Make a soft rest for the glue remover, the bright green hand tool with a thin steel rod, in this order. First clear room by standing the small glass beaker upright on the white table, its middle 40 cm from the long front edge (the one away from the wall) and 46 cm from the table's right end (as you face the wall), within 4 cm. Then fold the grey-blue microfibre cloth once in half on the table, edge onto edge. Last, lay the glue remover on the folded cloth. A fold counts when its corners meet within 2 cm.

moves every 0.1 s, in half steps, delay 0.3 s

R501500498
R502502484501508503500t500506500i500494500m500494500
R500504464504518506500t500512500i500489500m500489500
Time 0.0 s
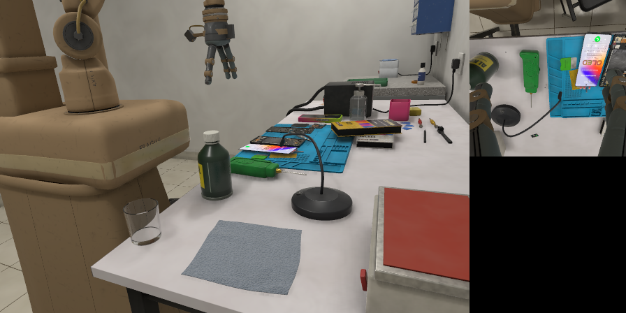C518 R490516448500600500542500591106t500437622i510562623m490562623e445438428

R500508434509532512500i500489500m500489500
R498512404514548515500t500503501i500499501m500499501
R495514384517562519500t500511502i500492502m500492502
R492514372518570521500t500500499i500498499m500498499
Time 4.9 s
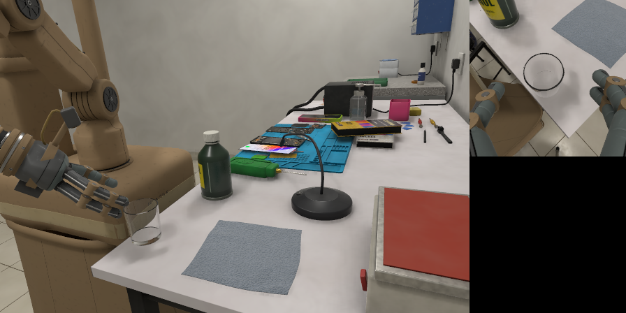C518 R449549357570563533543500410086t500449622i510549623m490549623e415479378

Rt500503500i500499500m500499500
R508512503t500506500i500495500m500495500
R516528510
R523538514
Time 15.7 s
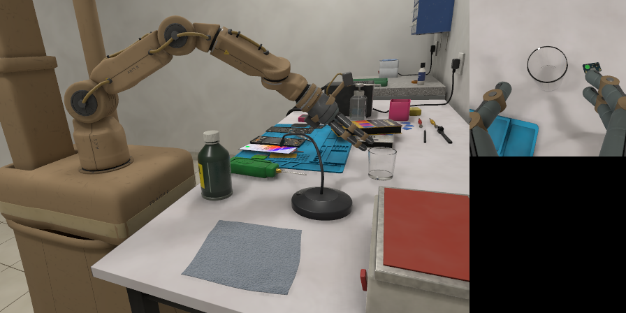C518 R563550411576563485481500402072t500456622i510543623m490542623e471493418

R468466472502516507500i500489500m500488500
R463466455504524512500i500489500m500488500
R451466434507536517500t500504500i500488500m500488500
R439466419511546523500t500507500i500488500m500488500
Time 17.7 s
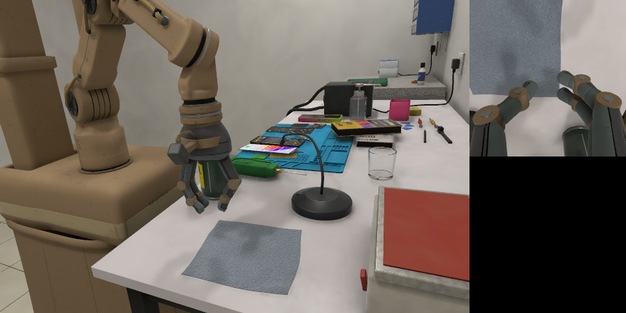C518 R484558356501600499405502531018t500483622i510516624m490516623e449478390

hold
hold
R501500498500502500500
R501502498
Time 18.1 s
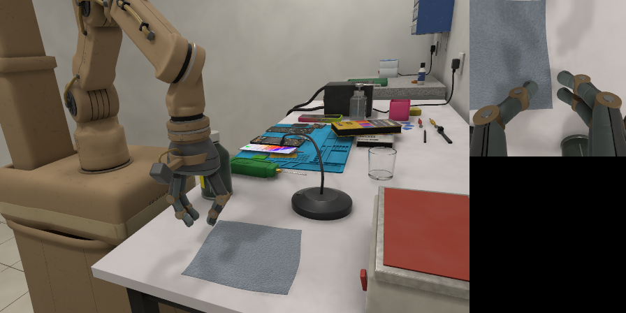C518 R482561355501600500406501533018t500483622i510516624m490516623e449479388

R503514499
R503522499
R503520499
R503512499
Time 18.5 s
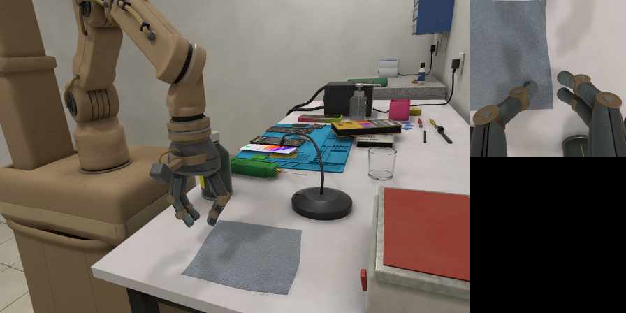C518 R482562355501600500406501534018t500483622i510516624m490516623e449480388

R500506500
hold
R501502498
hold
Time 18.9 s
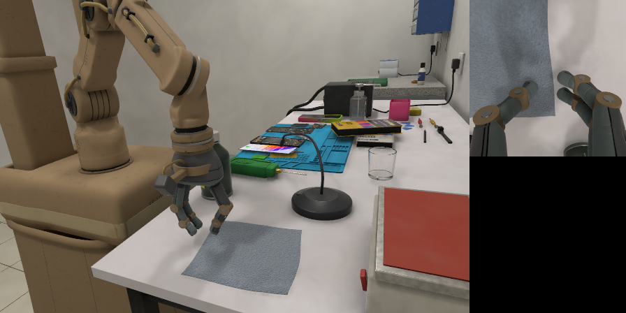C518 R483565355501600500406501534018t500483622i510516624m490516623e450481387

R501502498
hold
R498502499
hold
R501502498
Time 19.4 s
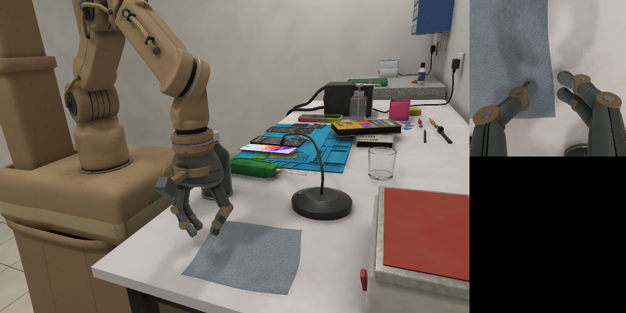C518 R483566355501600500406501534018t500483622i510516624m490516623e450481387

hold
hold
hold
R501504498
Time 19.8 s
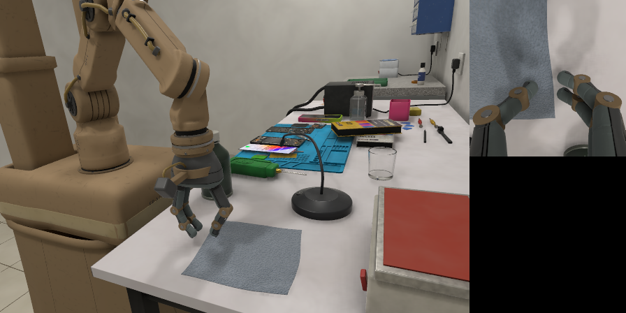C518 R483566355501600500406501534018t500483622i510516624m490516623e450481387

R501510496501498503500
R501510496
hold
R499502497
hold
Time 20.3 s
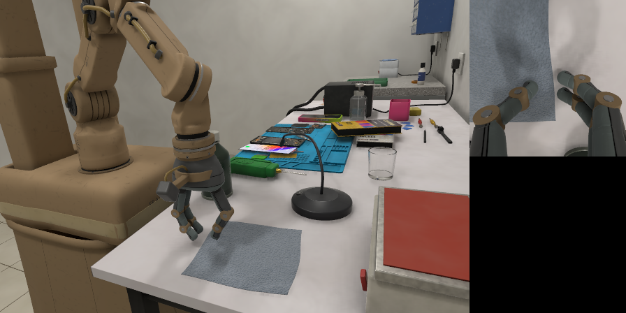C518 R483567354500600500406500533018t500483622i510516624m490516623e451482386

R500502500
hold
R501502498
hold
hold
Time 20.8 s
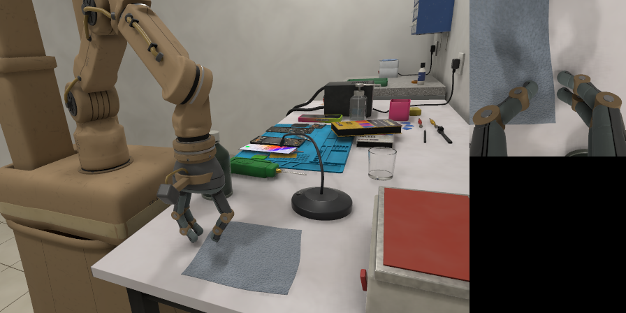C518 R483568354500600500406500533018t500483622i510516624m490516623e451483386

R500502500
hold
hold
hold
R499504497
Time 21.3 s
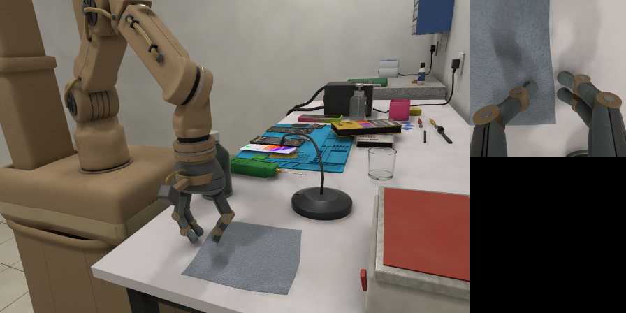C518 R483568354500600500406500533018t500483622i510516624m490516623e452483386

R499510497499500497500
hold
hold
R501502498
hold
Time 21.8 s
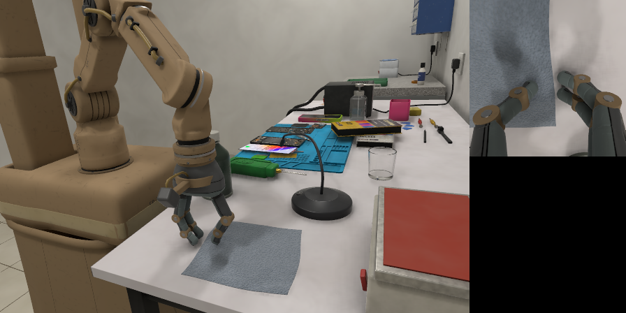C518 R483570354501600500406501533018t500483622i510516624m490516623e451483386

R500502500
R500502500
hold
R501502498
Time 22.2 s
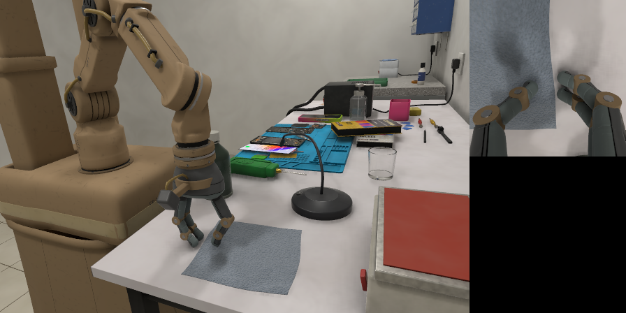C518 R483570354501600500406501533018t500483622i510516623m490516623e452483386

hold
hold
R501504498i500500499
R501506498
hold
hold
Ri500500501
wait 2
Rt500505500i500495500m500495500
R501504498
Rt500505500i500495500m500495500
Rt500505500i500495500m500495500
Rt500505500i500495500m500495500
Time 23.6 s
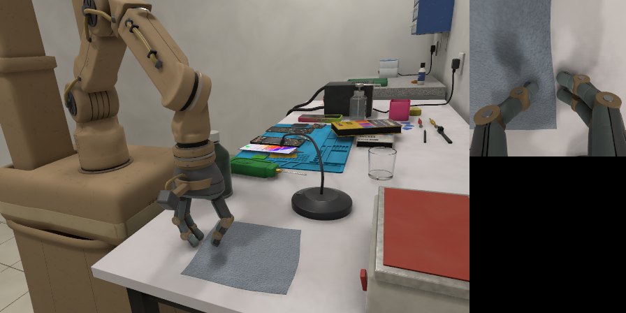C518 R483570354501600500406501534012t500486622i510513623m490513623e452483386

Rt500505500i500495500m500495500
Rt500505500i500495500m500495500
Rt500504500i500495500m500495500
Rt500504500i500495500m500495500
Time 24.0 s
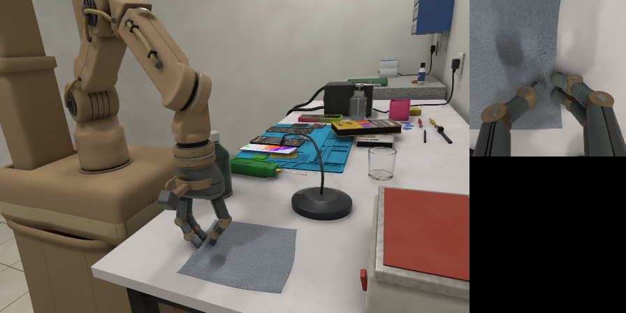C518 R483570354501600500406501533002t500492622i510508623m490508623e452483386

Rt500505500i500495500m500495500
Rt500502500i500494500m500494500
Rt500503498i500496498m500496498
Rt500508497i500493497m500493497
R501506498t500512495i500491496m500491496
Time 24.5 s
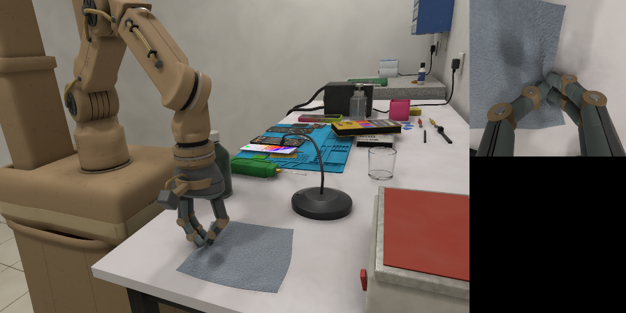C518 R483570354501600499406501533000t500495623i510504624m490504624e452483386

Rt500511495
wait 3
R503490497
R508476496
R512464496
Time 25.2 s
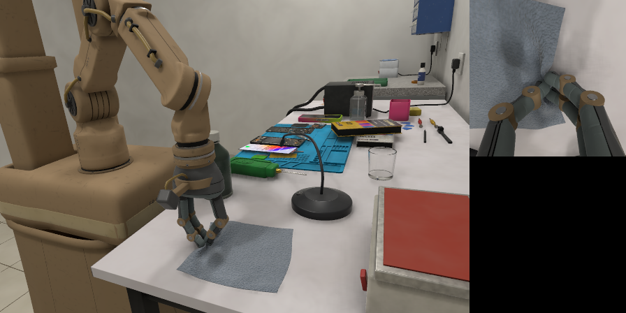C518 R483570354501600499406501533000t500495623i510504624m490503624e452483386

R515460493
R522466491500502500500
R532474488
R534478487
